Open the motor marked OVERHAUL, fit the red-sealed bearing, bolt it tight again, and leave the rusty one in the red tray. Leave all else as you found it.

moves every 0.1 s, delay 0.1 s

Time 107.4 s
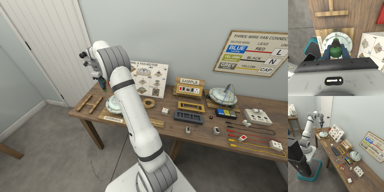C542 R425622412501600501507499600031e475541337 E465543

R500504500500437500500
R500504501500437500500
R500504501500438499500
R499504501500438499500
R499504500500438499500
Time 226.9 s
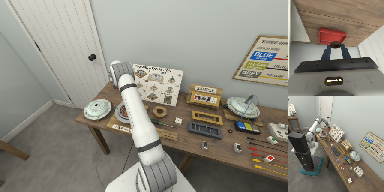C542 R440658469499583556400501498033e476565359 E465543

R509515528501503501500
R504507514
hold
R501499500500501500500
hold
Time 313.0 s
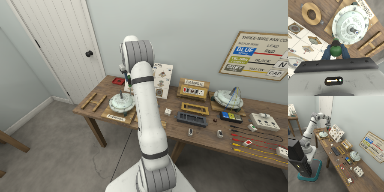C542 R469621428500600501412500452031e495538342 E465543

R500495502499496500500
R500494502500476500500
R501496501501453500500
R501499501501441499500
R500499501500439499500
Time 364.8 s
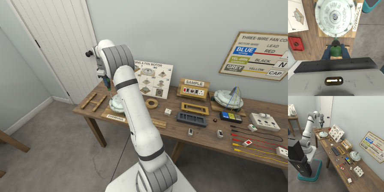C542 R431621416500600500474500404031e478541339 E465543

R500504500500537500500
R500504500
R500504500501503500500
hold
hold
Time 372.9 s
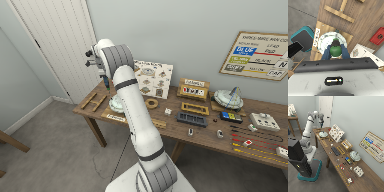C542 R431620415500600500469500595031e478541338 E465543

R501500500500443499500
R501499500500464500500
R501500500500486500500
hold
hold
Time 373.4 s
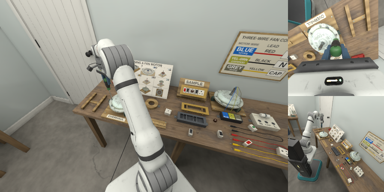C542 R431620415500600500417500556031e478540338 E465543

R499501499
R498502499
R499505500
R500508500500504501500
R500506500500525501500
R499505500499547500500
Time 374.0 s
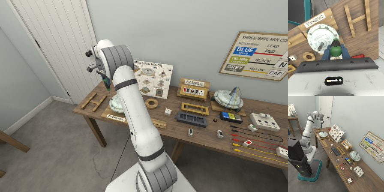C542 R430621416500600500418500558031e478541338 E465543

R498505501499559500500
R499505500499561500500
R500504500499562501500
R500504500499562501500
R500504500498562501500
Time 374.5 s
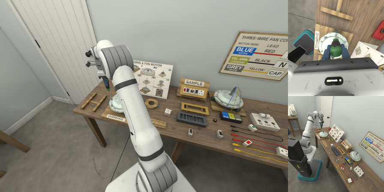C542 R430622416500600501504499600031e477541339 E465543

R499504500498562501500
R499504500499562501500
R500504500499561502500
R500504500499561502500
R500504500499562502500
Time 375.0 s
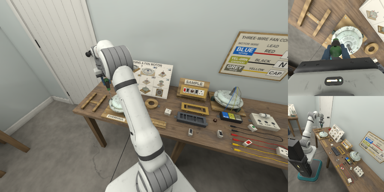C542 R430622416501600501587498550031e477541339 E465543

R499504500499562502500
R499504500499562502500
R500504500499562502500
R500504500500562502500
R499504499500562502500
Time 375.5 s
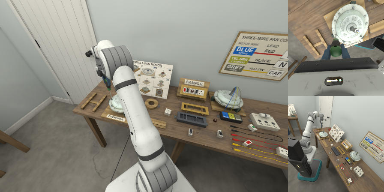C542 R431622416501600500575499434031e477542339 E465543

R499504500500562502500
R499504500500561501500
R499504500500561501500
R499504499501562501500
R499504499501558501500
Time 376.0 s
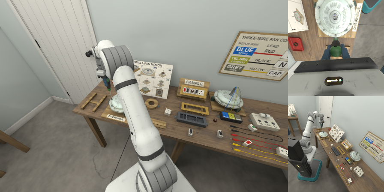C542 R431622416501600500485500401031e477541339 E465543

R499504500500537501500
R500504501500514501500
hold
hold
R499499501
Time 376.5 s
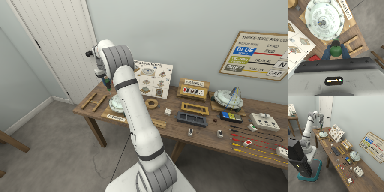C542 R431622416500600500427500432031e478541339 E465543

R499494501500496500500
R499493501501476500500
R500496500501453501500
R500499500500441500500
R500500501500439500500
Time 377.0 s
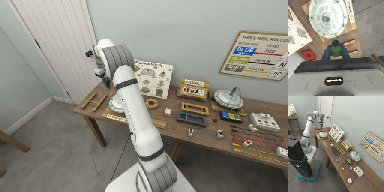C542 R431620416500600500455500411031e478540338 E465543

R500500501501439500500
R500499500501439500500
R499499500500439500500
R499500500500439499500
R499500501500439499500
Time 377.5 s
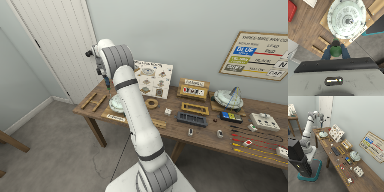C542 R431620416500600500561500420031e478541338 E465543

R499499500500439500500
R499500500500439500500
R500500499501439500500
R500500499501439500500
R500499499500439500500
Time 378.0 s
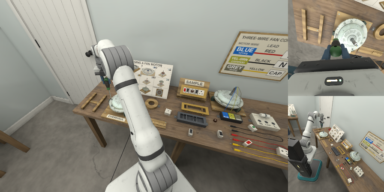C542 R430620416500600500598500520031e478541339 E465543

R500499499500439499500
R500500499501439500500
R500500498501439500500
R500499499500439500500
R500500499500438499500
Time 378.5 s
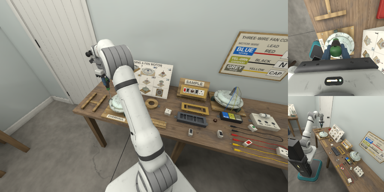C542 R430620416500600500536500593031e478541338 E465543

R501500499501438499500
R501499499501439500500
R501500499500443500500
R501505500500464500500
R501508500500491500500
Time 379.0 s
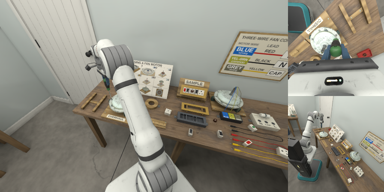C542 R430620415500600500431500573031e478541338 E465543

R500506500500523500500
R500505500499547500500
R499505500499559500500
R499504500499562500500
R499504500499562501500
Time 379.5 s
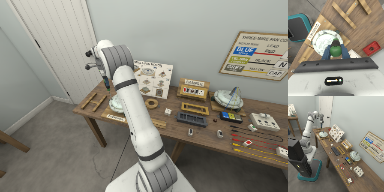C542 R430622416500600501460499592031e478541338 E465543

R499504501498562501500
R500504500498562501500
R500504500499563501500
R500504500499563501500
R499504500499562502500
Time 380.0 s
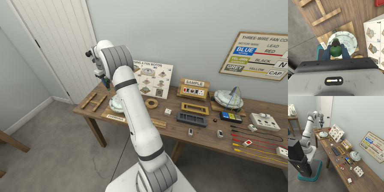C542 R430622416501600501565499576031e477541339 E465543

R499504500499562502500
R499504500499562502500
R499504500499562502500
R500504500499562502500
R500504500500562502500
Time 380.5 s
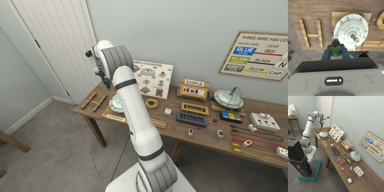C542 R430622416502600501597499474031e477542339 E465543

R500504500500562502500
R499504499500563502500
R499504499500563502500
R499504500500562502500
R499504500500562501500
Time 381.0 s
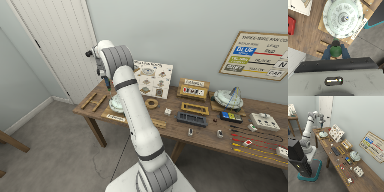C542 R431622416501600500529500404031e477541339 E465543

R499504500500562501500
R499504499501558501500
R499504500501537501500
R499504501500515500500
R499504501
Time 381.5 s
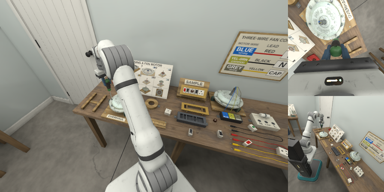C542 R431622416500600500429500430031e478541339 E465543

hold
R500503500
R499499500
R499494500501496500500
R500493500501475500500
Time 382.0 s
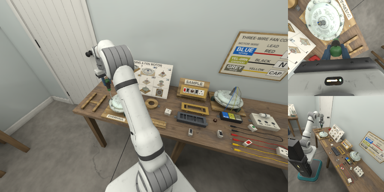C542 R431622416500600500427500432031e478541339 E465543

R500495501501453501500
R500500502500442500500
R500500501500439500500
R500500500500439500500
R500499500500439500500
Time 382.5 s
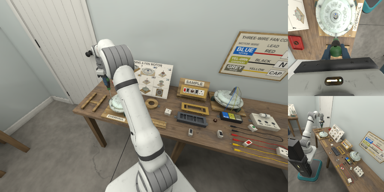C542 R431620416500600500486500401031e478541338 E465543

R499500501500439499500
R499500501501439500500
R499499500501439500500
R500498499500439500500
R499499499500439499500
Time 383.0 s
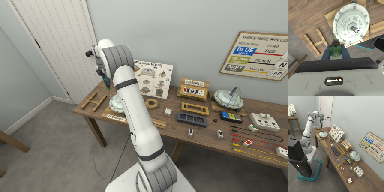C542 R430620416500600500589501454031e478541338 E465543

R499500500500439499500
R499500499500439500500
R500500499500439500500
R500499499501438500500
R500499499501438500500
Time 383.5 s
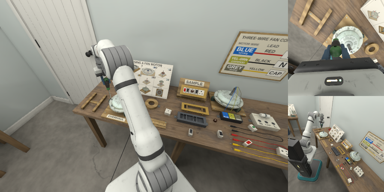C542 R430620416500600499580500560031e478541339 E465543

R500499499500439500500
R501500499500439500500
R501500499501439500500
R501499499501439500500
R501499499501439499500
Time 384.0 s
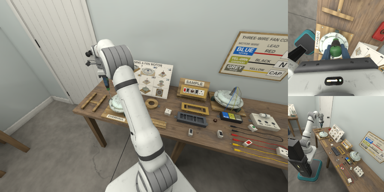C542 R430620415500600500480500598031e478541338 E465543

R501500500500443499500
R500500499500464500500
R500500500500486501500
hold
R501499500500500500500
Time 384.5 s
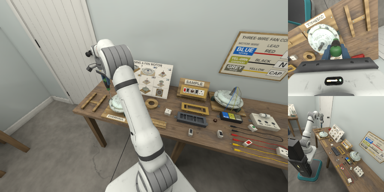C542 R430620415500600500417500556031e478541338 E465543

hold
R501500499
R501502500
R501506500
R501510500
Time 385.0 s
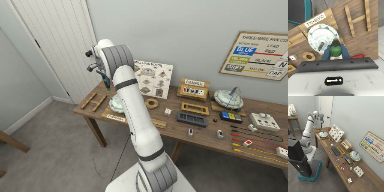C542 R431621416500600500417500556031e478540338 E465543

hold
R501507500
hold
hold
R500507500499525499500
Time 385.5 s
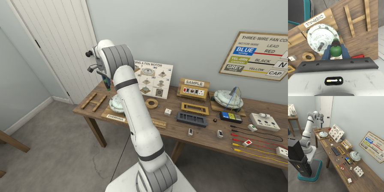C542 R431622416499600500417499556031e478540339 E465543

R500507500499550499500
R500507500499560499500
R500506500499561499500
R500506501498562500500
R500506501498562500500
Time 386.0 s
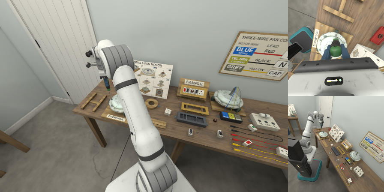C542 R430622416499600501493499600031e478541338 E465543

R500506500498562500500
R500506500498562500500
R500506500498562500500
R500506500498562501500
R500506500499562501500
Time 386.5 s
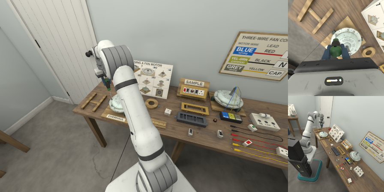C542 R431622417500600501587500550031e478541339 E465543

R500506500499562501500
R500506500499562501500
R500506500499560501500
R500506500499547501500
R499506500499532501500
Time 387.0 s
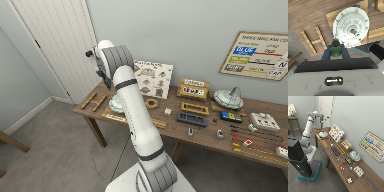C542 R431622417500600500585500448031e478541339 E465543

R499506500500524501500
R499506500500522501500
R499506500500522501500
R500506501500523501500
R500506501500523501500
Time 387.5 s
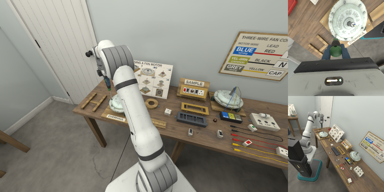C542 R431622416500600500558500419031e478541339 E465543

R499506501500523501500
R499506500500523500500
R499506500500523500500
R500500501500500500500
R500500501
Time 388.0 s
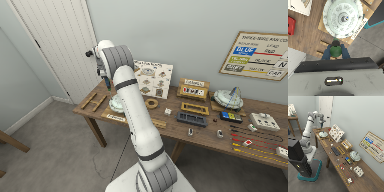C542 R431622416501600500528500404031e478541339 E465543

hold
hold
hold
R500499500
R500493500
R500486500500498500500
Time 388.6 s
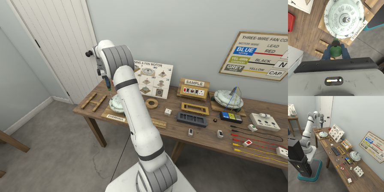C542 R431622416501600500535499406031e478541339 E465543

R500485500500486500500
R499489500500472500500
R499491499500458500500
R500490497500449500500
R501490492500445500500
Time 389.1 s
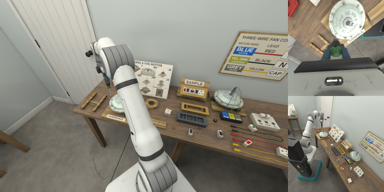C542 R431616416500600500567499426031e478540338 E465543

R502493487500444500500
R503495482500443500500
R503497479500443500500
R504498477500443500500
R505498477500443500500
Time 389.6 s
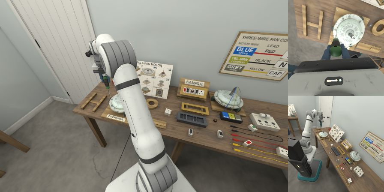C542 R432613409500600500598500520031e481535332 E465543

R507498479500443500500
R510499480500443500500
R514499481501443500500
R517499482501443500500
R518499483500443499500
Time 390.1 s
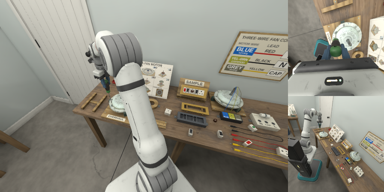C542 R436612399500600500542500591031e486528322 E465543

R518500485500443499500
R520500487500443500500
R522500489500443500500
R524500492500443500500
R524501494501443499500
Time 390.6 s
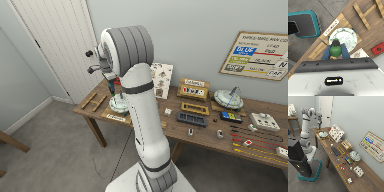C542 R447612391500600500434500575031e492523315 E465543

R525501495501445500500
R523501495500448500500
R519500497500459500500
R513500498500471499500
R506500498500485499500
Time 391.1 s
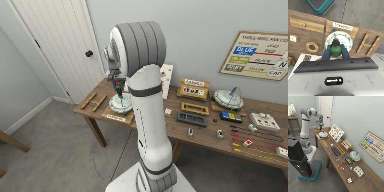C542 R459613388500600500400500491031e498520311 E465543

R501500499500495500500
hold
hold
R500506502
R500512503
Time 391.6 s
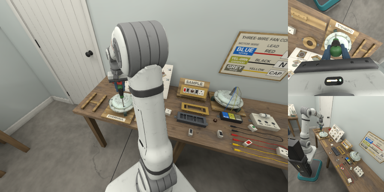C542 R461613388500600500402500478031e498520310 E465543

R500515503
R500514501
R500513500
R500511500500503500500
R500506500500523500500
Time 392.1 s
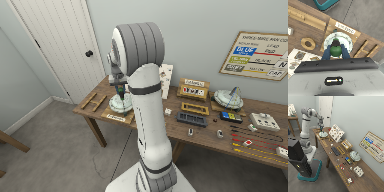C542 R461620389500600499402500478031e497521313 E465543

R500505500500544500500
R499505501500555500500
R499504500500557500500
R499504500500557500500
R499504501500558500500
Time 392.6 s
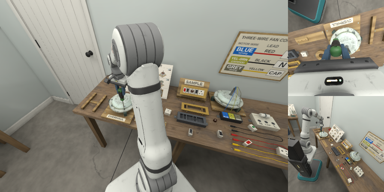C542 R461621389500600500413500549031e497521314 E465543

R499504501499558500500
R499504501499557501500
R500504501500557501500
R500504501500558501500
R499504501499558501500
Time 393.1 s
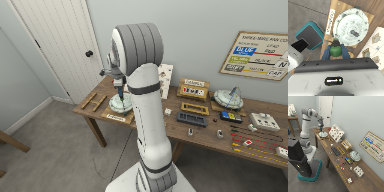C542 R460621390500600500499500600031e496522314 E465543

R499504501499558501500
R500504501500557501500
R500504501500557501500
R500504501500558501500
R500504501500558501500
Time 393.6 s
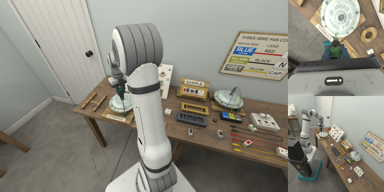C542 R461621390501600500586499551031e496522315 E465543

R500504500500558501500
R500504500500558501500
R500504500500557501500
R500504500500557501500
R500504500500558501500
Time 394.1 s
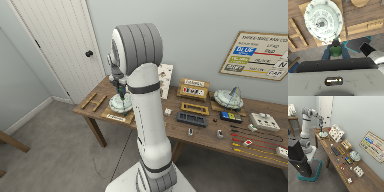C542 R461621390501600500587499451031e496522315 E465543

R500504500501558501500
R500504500501557501500
R500504500501557501500
R500504500500558501500
R500504500500558500500
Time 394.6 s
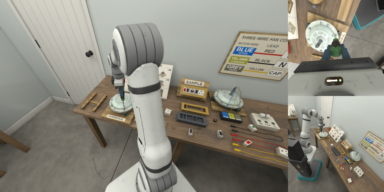C542 R461621390500600500502500400031e497522314 E465543

R499504500500558500500
R499504500500554500500
R500504500501534500500
R500504500501513500500
hold
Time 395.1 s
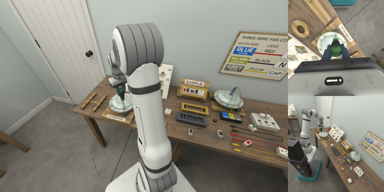C542 R461621389500600500422500438031e497521314 E465543

hold
R500499501
R500494501500496500500
R500493501500475500500
R501496501501453500500
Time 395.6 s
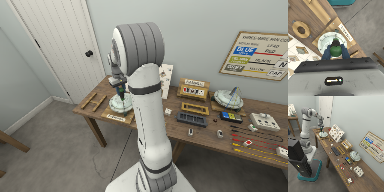C542 R461620389500600499424500435031e497521313 E465543

R501499501501442500500
R500499501500439500500
R500499501500439500500
R500500501500439499500
R500500501501439499500
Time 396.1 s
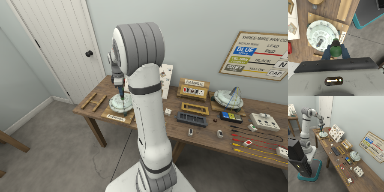C542 R461619390500600500521500402031e497521313 E465543

R499500500500439500500
R499500500500439500500
R499500501500439500500
R499499500500439500500
R499499499500439500500
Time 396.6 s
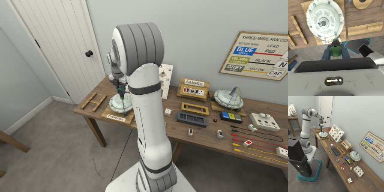C542 R461620390500600500594500466031e497521314 E465543

R499500499501439500500
R499500500501439499500
R500499499500439499500
R500499499500439499500
R500500499500439500500
